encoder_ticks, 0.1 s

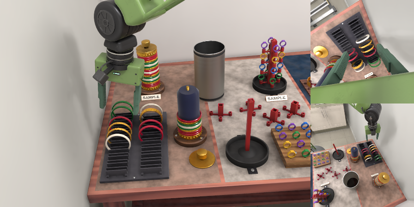R joints -5 46 75 8 51 65, 1031 118 1017, 12 12 -99, 89 43 16, 80. Torso joints 630. Base. Camera 464 584 1515, 56 -60 -57, -77 -63 -10
1986,2572,2907,2135,2628,2786,80,630,0,0,2048

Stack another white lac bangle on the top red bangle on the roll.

1955,2593,2901,2015,2609,2830,79,630,0,0,2048
